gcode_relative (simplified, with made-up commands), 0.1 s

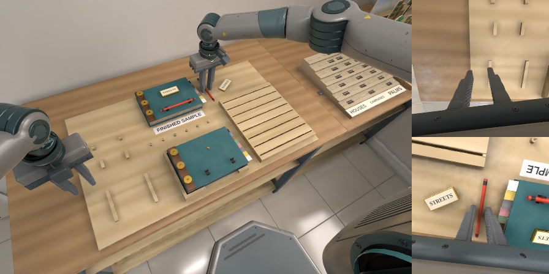R 755 -41 22, 0 0 -100, -2 100 0, 22. L 505 461 121, 0 0 -100, 15 -99 0, 33. Base. Camera 190 310 695, 45 -30 -84, -47 -88 6

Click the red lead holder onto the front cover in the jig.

G4 P0
